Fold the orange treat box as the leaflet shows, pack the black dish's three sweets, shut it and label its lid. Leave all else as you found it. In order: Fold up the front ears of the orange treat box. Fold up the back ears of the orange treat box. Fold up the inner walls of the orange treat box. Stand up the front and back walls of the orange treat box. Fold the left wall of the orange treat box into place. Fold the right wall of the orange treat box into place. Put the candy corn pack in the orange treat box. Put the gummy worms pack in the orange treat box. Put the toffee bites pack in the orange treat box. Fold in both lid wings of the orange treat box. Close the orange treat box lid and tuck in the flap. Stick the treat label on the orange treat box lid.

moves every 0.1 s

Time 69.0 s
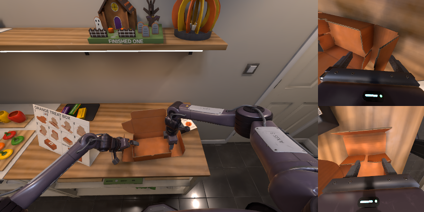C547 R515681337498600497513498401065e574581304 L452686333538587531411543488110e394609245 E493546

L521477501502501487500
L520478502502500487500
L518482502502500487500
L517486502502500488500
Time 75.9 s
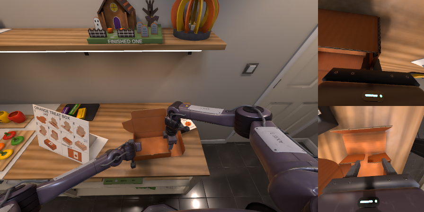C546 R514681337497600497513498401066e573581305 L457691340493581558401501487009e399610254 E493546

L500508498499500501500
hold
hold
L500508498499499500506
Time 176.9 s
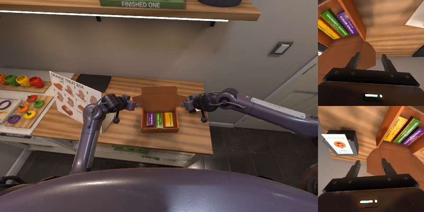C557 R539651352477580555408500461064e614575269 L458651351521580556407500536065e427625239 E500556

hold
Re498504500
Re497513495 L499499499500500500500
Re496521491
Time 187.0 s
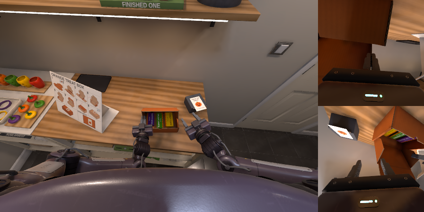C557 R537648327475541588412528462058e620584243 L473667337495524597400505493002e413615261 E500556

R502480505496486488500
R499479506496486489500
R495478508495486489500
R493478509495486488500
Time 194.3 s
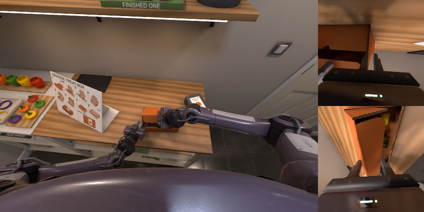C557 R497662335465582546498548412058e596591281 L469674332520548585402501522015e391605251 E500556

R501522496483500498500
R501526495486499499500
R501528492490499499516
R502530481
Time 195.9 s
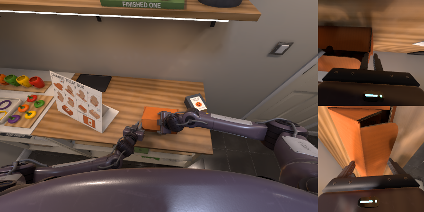C557 R497669328465584542497543410097e595594278 L469674330520550584403501523014e390604248 E500556

R500498498495503499495 L499499499
R499496497490505499500 L497498498
R499495497488506499500 L496496499
R499495497488506499500 L496495501
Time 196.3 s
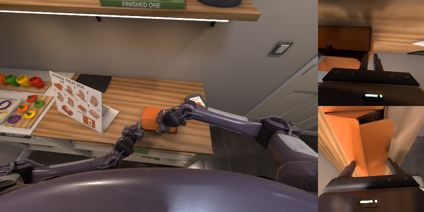C557 R496667328468589532491531405094e591595280 L468673329521551584403501524015e389603248 E500556

R500495497486504500500 L498496509501505500500
R501495497484501501490 L500497515501509501500
R501497498488500501490 L500501513
R501501497494500501486 L501504507501501500500
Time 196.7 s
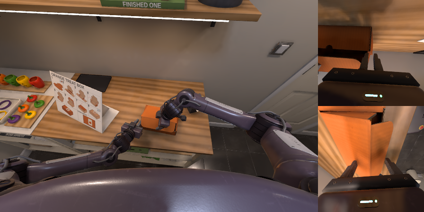C557 R497664328468593518488514402079e587594284 L468673333527551582405500532014e388601249 E500556

R502502498500499500500 L501507502
R503503497503499499490 L501508501
R502502498506499499500 L500508500
R502504499509500499489 L500508500
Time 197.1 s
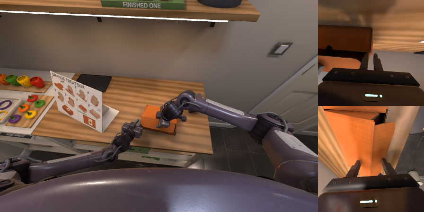C557 R497664329468592523489520403065e588594284 L468674335529549582405501532014e388601251 E500556

R502504502511500499500
R503506504511500498490
R503507506511500498490
R503507507510500498500
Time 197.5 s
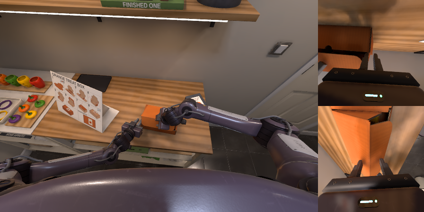C557 R497664331470587539489537408049e591595282 L468674336528548583405501532014e388602252 E500556

R503506508508500499500
R502504507507500499500
hold
hold
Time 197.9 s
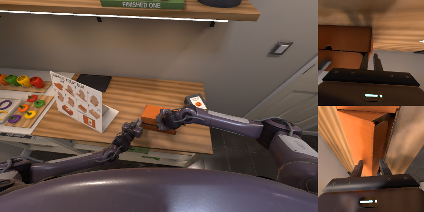C557 R497665332471584545490544411048e592595280 L468674335528548583405500531014e388602251 E500556

hold
R500500499500500500500 L500500500500500500500
hold
L500500500
hold
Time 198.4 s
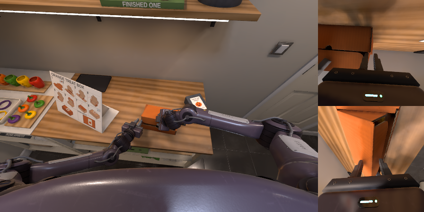C557 R497665331471584545490544411048e593595279 L468674335528548583405501531014e388602250 E500556

hold
R501500499501500500500 L500504497498500501500
R501500500502499500500 L499508496497501502500
L499509496
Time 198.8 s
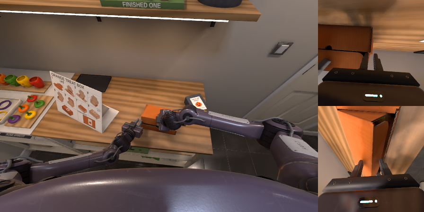C557 R497665332471584546490545411048e593594279 L468674335528548583405501532014e389602250 E500556

hold
hold
hold
R501501500500500500493 L498500496
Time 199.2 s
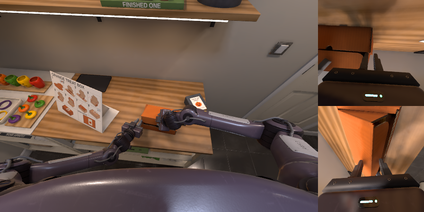C557 R497665332471584546490546412048e593594280 L468674335528548583405500532014e388602251 E500556

L496492495
R501500501500500500494 L492486497
R500499502 L488486497
R500500501 L486489497
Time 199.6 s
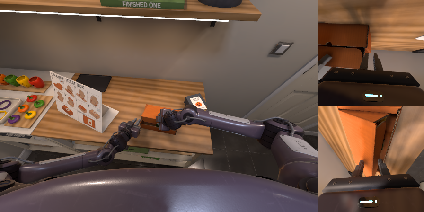C557 R498665332470584546490546412042e593594279 L464670333528550582405500532014e384597248 E500556

R500501499 L487492497
R500505497 L493495498
R500509496
R500512495
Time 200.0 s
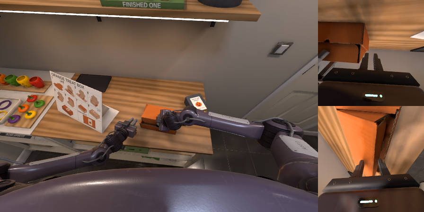C557 R497667332470583546490546412043e593595279 L460668333528551582405500532014e381594247 E500556

R500512496
hold
R501503498
hold
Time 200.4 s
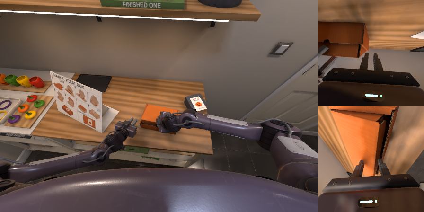C557 R497670331470583546490546412043e593595278 L460668333528551582405500532014e381594247 E500556

R501501499 L500500499
R501502499498500500507
R500504498492500501500
R500507497485500503500
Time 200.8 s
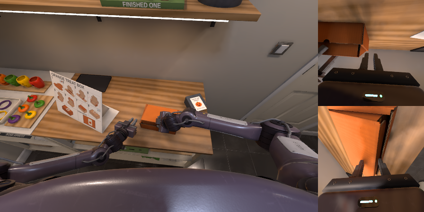C557 R497670331470584544490544411043e592596279 L460668333528550582405500532014e381594247 E500556

R500508496482501504500
R500509495481501504500
R500509495480500504500
R500509495481500504500
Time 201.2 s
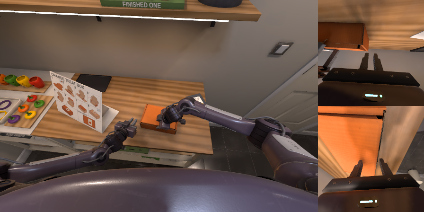C557 R497674329464592518488514402050e587597281 L460668333528551582405500532014e381594247 E500556

R500509497481500504500
R501510498482500504500
R501508498489500502500
R501507498
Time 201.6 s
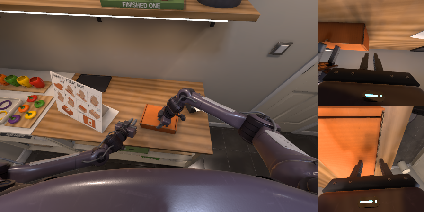C557 R496675330459591497487492401049e581597286 L460668333528550582405500532014e381594248 E500556

R501493498502500499500
R501479497505500498500e510493501
R500479499505500499500e507492503
R501490498
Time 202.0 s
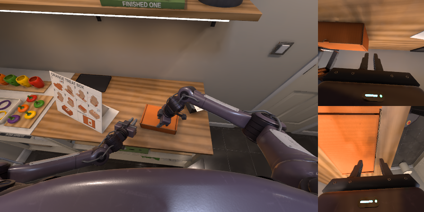C557 R497670328461592501487496401050e584595284 L460668333528551582405500532014e381594246 E500556

hold
hold
hold
hold
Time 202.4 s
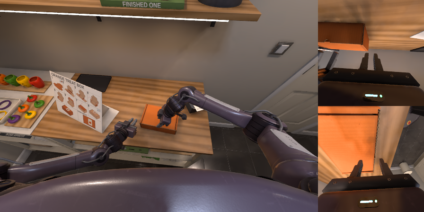C557 R497669328461592502487497401050e584595285 L460668332528551582405500532014e381594247 E500556

hold
R501499499
hold
hold
R504490491500500500476 L505480508500500500518
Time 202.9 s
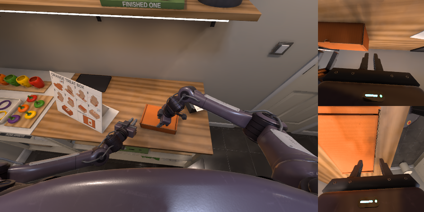C557 R497668328461592502487497401050e585594285 L460667333528551582405500532014e381594247 E500556

R508482485502499500500 L510465516499500500500
R521484491508497500500 L514471516495501502500
R535492501514496500500 L516487513490502504500e502494519
R543497510517495501500 L518495513488503505500
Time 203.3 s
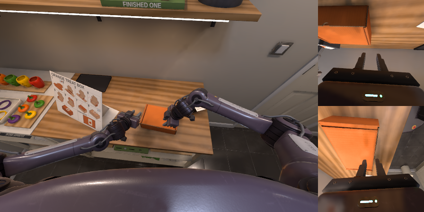C557 R508663326461591514492512401026e596592279 L466657340527559576406500534032e381591252 E500556

R547500514518494501500 L520498514488503505500
R548501515518494501500 L519500514488503505500
R548500514518495501500 L518501513488503505500
R547499514518495501500 L518501513488503506500
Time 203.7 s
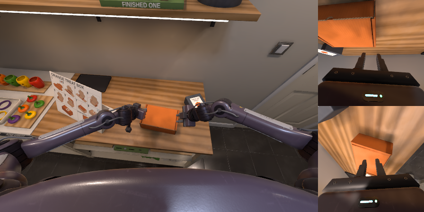C557 R526663332458585532499535406026e612585264 L473657346525572565407499538032e386594262 E500556

R547499514519495500500 L518500513488503506500
R547499514519495500500 L519500513488504505500
R547499514518495501500 L518501512488504505500
R546499514518495501500 L517501511488503505500
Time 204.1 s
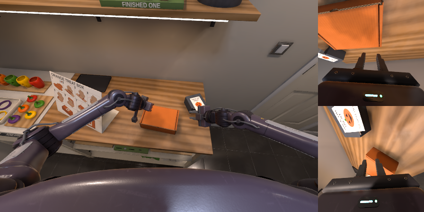C557 R546663339455574550506559419026e621577251 L481657352522584550410499543032e400599274 E500556

R546499514518495500500 L515500510488503505500
R543501513518495500500 L514500509488503505500
R538504511518495501500 L512500507489503505500
R530509508518495501500 L510499506491502504500
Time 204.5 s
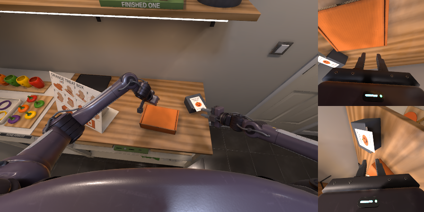C557 R567665345449555566512580442026e623574245 L488658357517593532412500547032e416597286 E500556

R521512506518495500500 L508499505494502503500
R512513503518495500500e490522506 L506499505497501502500
R507513502519495500500 L504499504
R504515501519495500500 L502498502
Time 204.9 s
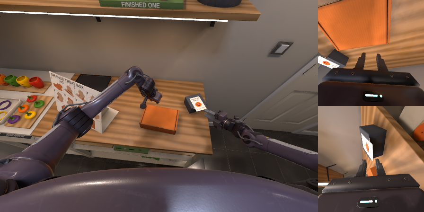C557 R573671347443536574516593467026e619583246 L491657360515595527412500548032e424595291 E500556

R502517499517496501500 L501499501
R500511499510497500500
R499503499503499500500
hold
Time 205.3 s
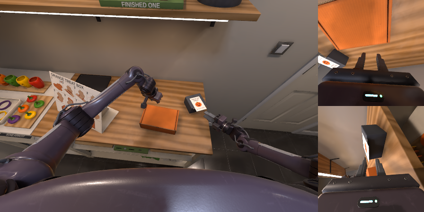C557 R574675347440526575516597480026e613593248 L492657360515595528412500548032e425595291 E500556

R499499498 L499499498
hold
hold
R498498499 L498499499
L497499499
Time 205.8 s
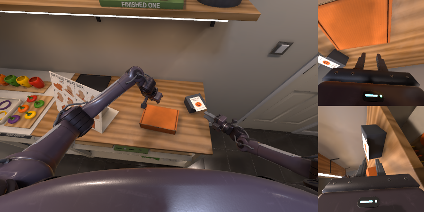C557 R573675347440526576516597479026e613593247 L492657360515595528412500548032e424595291 E500556

hold
hold
hold
R494499515
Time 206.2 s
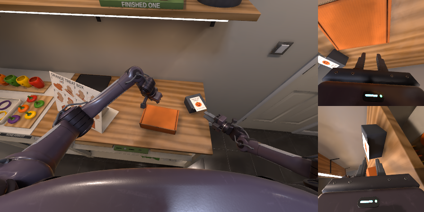C557 R573675347440526576516596479026e613592248 L491657360515595528412500548032e424595291 E500556

R489500529500499500500
R489500527
R494500516500500499500
R497499506 L499499498
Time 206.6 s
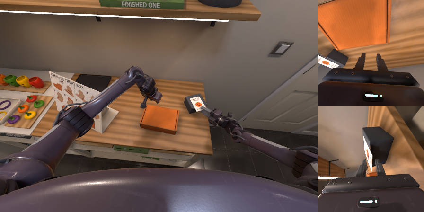C557 R570675357439526575516597480026e609596253 L491657360515595528412500548032e424595290 E500556

hold
hold
R500499498500500500474
hold
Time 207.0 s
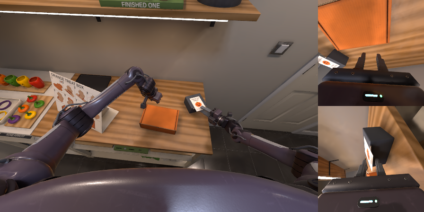C557 R570675358439526575516597480026e609596254 L491657360515595528412500548032e424595291 E500556

hold
hold
hold
hold
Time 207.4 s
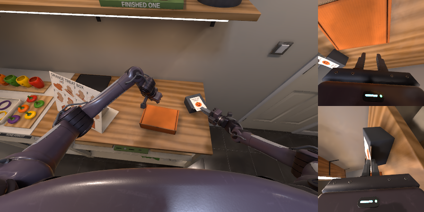C557 R570674358439525575516597480003e609596254 L491657360515595528412500548032e424595291 E500556

hold
hold
hold
hold
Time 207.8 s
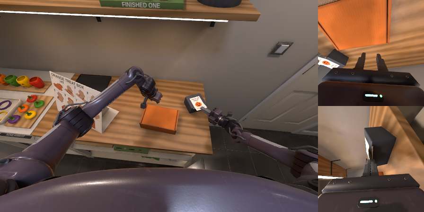C557 R570674358439524576514597481001e608596254 L491657360515595528412500548032e424595291 E500556

hold
R499497498
R500489497
R501476495
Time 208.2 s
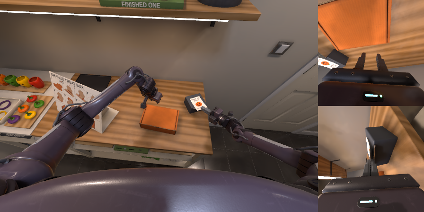C557 R570671357439526575516597480000e610594253 L491657360515595528412500548032e424595291 E500556

R499467492
R489466486500502499500
R477470482501505500500
R464481483501507500500
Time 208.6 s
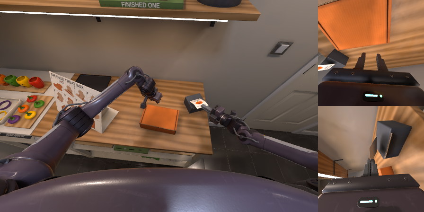C557 R564658352444526578515597479000e618584247 L491657360515595528412500548032e424595291 E500556

R455493485500509500500
R452499485500510500500e492515501
R452500485501510501500e488521503
R452500485501510501500
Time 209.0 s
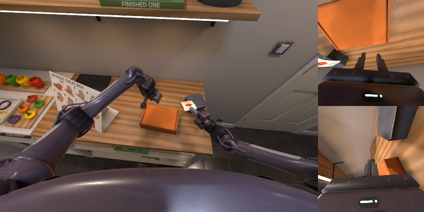C557 R543657346456525586511597478000e616589246 L491657360515595528412500548032e424595291 E500556

R452500483501510500500
R452499484501511500500
R452500484500511500500
R452500484500510500500
